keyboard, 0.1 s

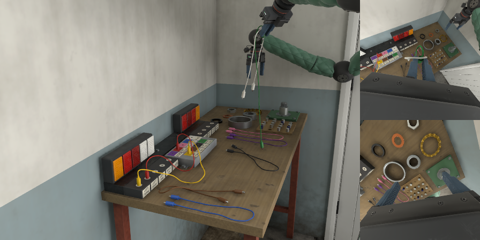R 417 350 1950, 0 100 0, 74 0 67, 110. L 340 88 1441, -28 71 64, 92 0 39, 13. Camera 604, -1 30 96, 100 3 0

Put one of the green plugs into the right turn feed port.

L> d4 f25 w16 x12
